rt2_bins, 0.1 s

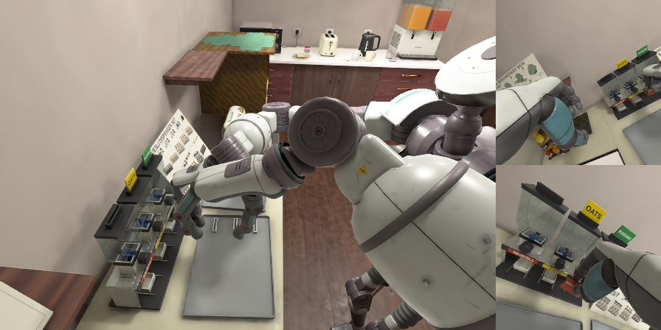R 800 -165 226, 12 -6 -99, 92 -37 14, 0, tips 21 48 153, 32 67 155, 7 66 154. L 716 187 492, 16 -3 -99, -97 20 -16, 50, tips 21 -23 153, 34 -93 154, 9 -93 154. Base. Camera 727 517 867, -15 -79 -59, -98 18 1

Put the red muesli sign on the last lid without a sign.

0 134 140 142 126 124 131 255 128 128 128 128 128 128 128 128 128 128 128 128 128 128 128 149 128 128 128 128 128 128 128 128 128 128 128 128
